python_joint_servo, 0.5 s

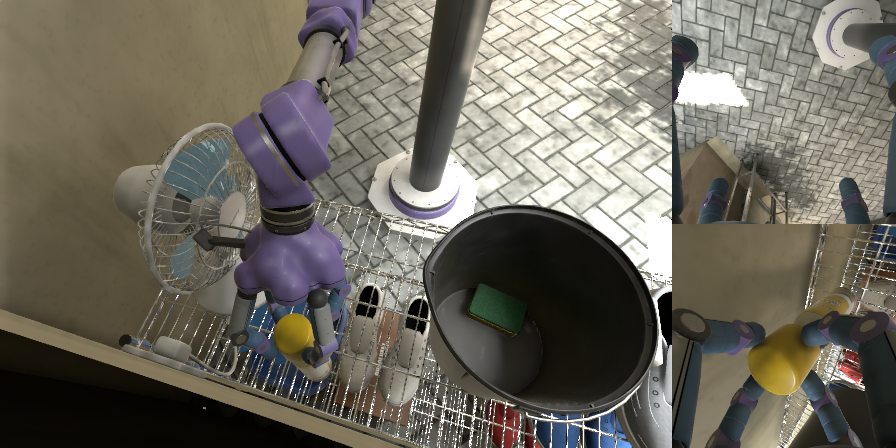R joints 79 11 23 27 -86 -110, 928 -419 236, 50 -8 -86, -48 80 -35, 54, tips 0 -38 176, 36 -1 176, 0 35 176, -35 0 176. L joints 24 139 127 -69 103 -99, 329 363 441, 0 0 -100, 0 -100 0, 195, tips 0 110 179, 110 0 179, 0 -110 179, -110 0 179. Camera 1050 -326 759, -49 -6 -87, 2 100 -8
right.servo_j([1.383, 0.185, 0.409, 0.478, -1.503, -1.917])
right.gripper.move(0.054)
right.move_thumb(0.000, -0.038, 0.176)
right.move_index(0.036, -0.001, 0.176)
right.move_middle(0.000, 0.035, 0.176)
right.move_ring(-0.035, 0.000, 0.176)
left.servo_j([0.421, 2.421, 2.217, -1.207, 1.792, -1.719])
left.gripper.move(0.195)
left.move_thumb(0.000, 0.110, 0.179)
left.move_index(0.110, 0.000, 0.179)
left.move_middle(0.000, -0.110, 0.179)
left.move_ring(-0.110, 0.000, 0.179)

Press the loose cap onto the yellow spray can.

right.servo_j([1.328, 0.187, 0.419, 0.467, -1.445, -1.938])
right.gripper.move(0.039)
right.move_thumb(0.000, -0.026, 0.172)
right.move_index(0.014, 0.002, 0.165)
right.move_middle(0.000, 0.015, 0.167)
right.move_ring(-0.014, 0.000, 0.167)
